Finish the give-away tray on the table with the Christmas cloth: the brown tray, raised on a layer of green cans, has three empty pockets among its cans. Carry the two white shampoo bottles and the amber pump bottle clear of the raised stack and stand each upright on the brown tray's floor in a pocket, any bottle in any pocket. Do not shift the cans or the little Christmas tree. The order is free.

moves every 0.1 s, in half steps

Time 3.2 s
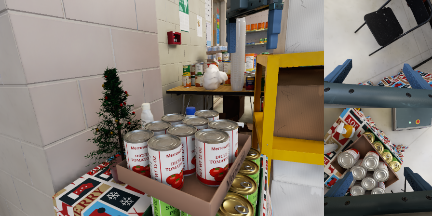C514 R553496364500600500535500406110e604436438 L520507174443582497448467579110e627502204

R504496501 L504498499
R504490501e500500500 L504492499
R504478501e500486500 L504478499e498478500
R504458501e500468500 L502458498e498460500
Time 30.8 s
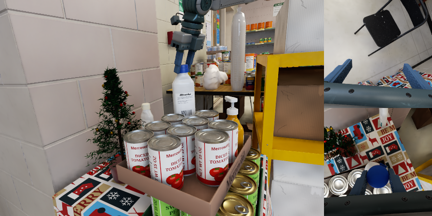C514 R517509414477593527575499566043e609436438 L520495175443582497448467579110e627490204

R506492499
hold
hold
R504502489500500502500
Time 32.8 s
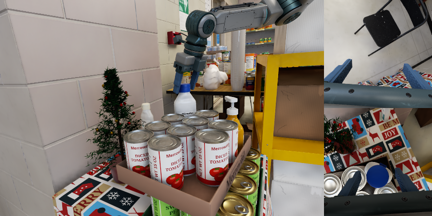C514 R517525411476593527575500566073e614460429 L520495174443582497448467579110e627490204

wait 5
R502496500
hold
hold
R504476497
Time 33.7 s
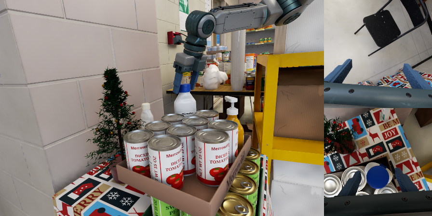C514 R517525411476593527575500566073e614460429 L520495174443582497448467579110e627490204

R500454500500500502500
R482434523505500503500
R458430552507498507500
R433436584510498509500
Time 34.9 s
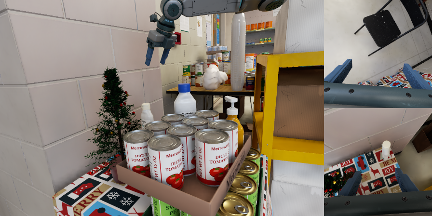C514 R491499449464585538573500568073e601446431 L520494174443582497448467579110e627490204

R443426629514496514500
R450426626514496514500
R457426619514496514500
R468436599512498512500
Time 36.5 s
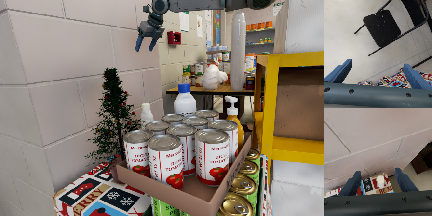C514 R479484479454575547571500570073e591445426 L520497175443582497448467579110e627491204

R504544497e493554493 L502548498e498548500
R504556497e493562493 L502560498e498554502
R504566497e492568491 L502568498e500560502
R504566499e493568493 L504568499e500560502
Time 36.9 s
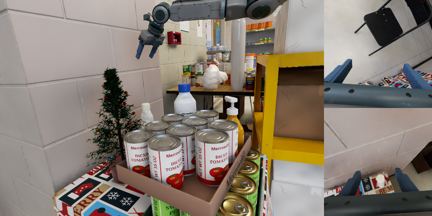C514 R478494479454575547571500570073e591453426 L520506174444582497448467579110e627499204

R504562499e493566493 L504562499e500560502
R504554499e495562495 L504554499e496558501
R504552497e495562495 L504554499e496558501
R504552497e495562495 L502554500e496558501
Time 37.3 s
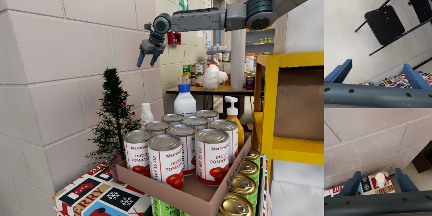C514 R478503479454575547571500570073e591462426 L520516175443582497448467579110e628509205

R504556497e495564495 L502558498e496558501
R504554499e495564495 L502556498e496558501
R504556499e495564495 L502558498e496558501
R504556499e495564495 L504558499e498558500
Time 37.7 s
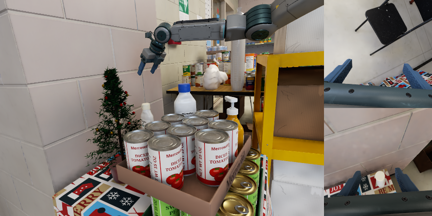C514 R478512479454575547571500570073e591472426 L520525174443582497448467579110e627518205

R506556499e495562495 L504558499e498558502
R506552497e495562495 L504554499e498556502
R504554497e495562495 L502554500e496556501
R504554497e495562495 L502556500e496556501
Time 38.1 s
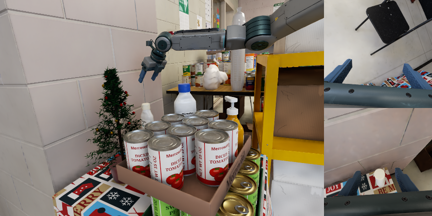C514 R479521479454575547571500570073e591480426 L520534174443582497448467579110e628527205

R504554499e493562495 L502558500e496556501
R504554499e495562495 L502556500e498556500
R504552499e495560495 L504554499e496556501
R504552497e495562495 L504554497e496556501
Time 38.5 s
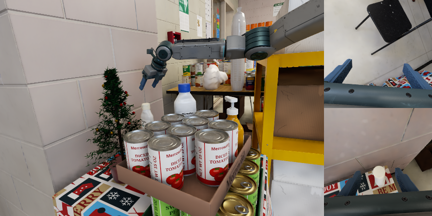C514 R479530479454575547571500570073e591489426 L520543175443582497448467579110e628536205

R504552497e495562495 L504556497e498558500
R504552497e495562495 L502556498e496558501
R504554499e495562495 L502554500e496558501
R504550499e495560497 L502550500e494556501
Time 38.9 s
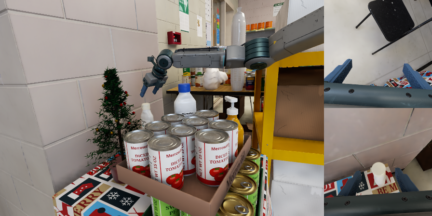C514 R479539479454575547571500570073e591498426 L520552174443582497448467579110e628545205

R504542499e496556499 L502542500e492554499
R504530499e495544497 L502532500e494542499
hold
hold
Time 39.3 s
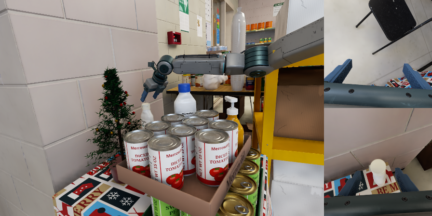C514 R478544479454575547571500570073e591505426 L520557175443582497448467579110e627552204

hold
hold
R497512505
R489528510
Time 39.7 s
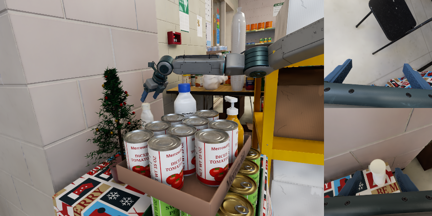C514 R478545480454575547571500570073e590506426 L520557174443582497448467579110e627552204

R481544517
R475550520
R477546520 L502500498
R482540515
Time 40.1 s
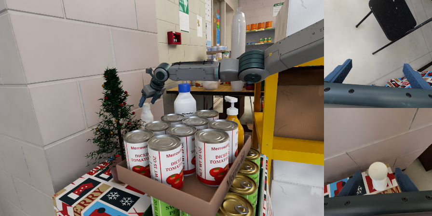C514 R474553483454576546571501570073e583509419 L520557175443582497448467579110e627552204

R488530512
R491522510 L504498499
R495514505
hold
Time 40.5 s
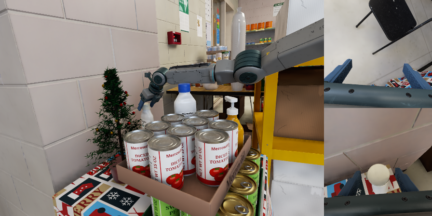C514 R473556485454576546571501570073e577509415 L520557174443582497448467579110e627552204

hold
R504496497500500500495
hold
hold
hold
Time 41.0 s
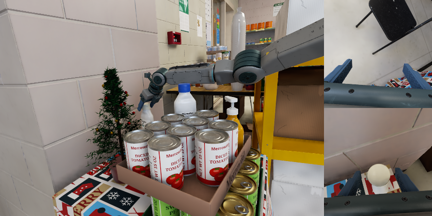C514 R472557485454576547571500570069e577509414 L520557175443582497448467579110e627552204

hold
R504496499500500500495
hold
R504496499502500500495
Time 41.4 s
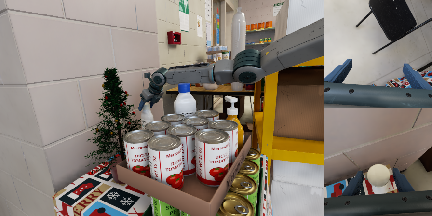C514 R472557485454576547571500570058e576508414 L520557175443582497448467579110e627552204

hold
R504496497500500500495
hold
R504496497500500500495
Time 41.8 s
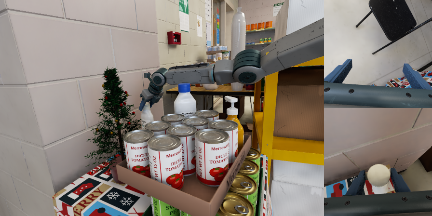C514 R472557485454576547571500570048e576509414 L520557175443582497448467579110e627552204

hold
R504496497500500500495
hold
hold
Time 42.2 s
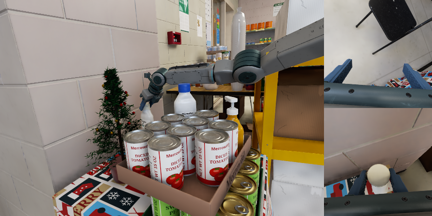C514 R472557485454576547571500570046e576508414 L520557175443582497448467579110e627552204

hold
R504496497500500500495
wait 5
R506496497
hold
hold
hold
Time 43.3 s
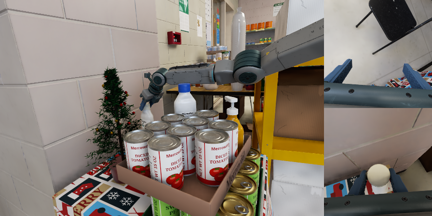C514 R472557485454575547571500570046e577509414 L520557174443582497448467579110e627552204

hold
R504492497 L502496498
R504486497e493490495 L502488498e496490501
R504472497e495476495 L502474498e496476501
R504456497e495462497 L504460499e498462500
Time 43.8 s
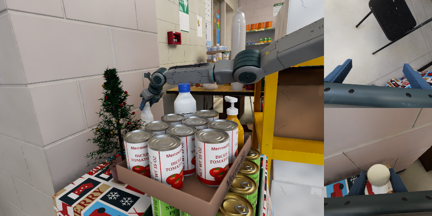C514 R472557485455576547571500570046e577508414 L520557174444582497448467579110e627551204

R504438497e498450498 L504446499e496450501
R506426497e500444500 L506434499e494442501
R506424497e498440500 L504430497e494438501
R506426499e498438498 L502430498e494436501
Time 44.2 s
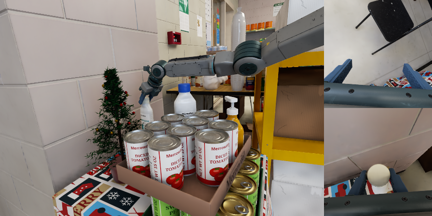C514 R472547484454576547571500570046e577500415 L520547175443582497448467579110e627544204

R506430499e495438497 L502434498e496436501
R504432499e495438497 L502436500e496438501
R504436497e495440495 L504440499e498440502
R506434497e495440495 L504440499e498440502
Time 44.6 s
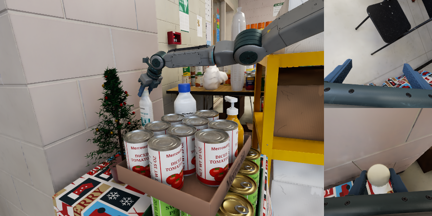C514 R472539485454576547571500570046e577491415 L520539174444582497448467579110e626534204

R506434497e495440495 L504440497e498438502
R506432497e495438497 L502438498e496438501
R506432499e495440497 L502438498e496438501
R506436497e495442495 L502440500e496440503
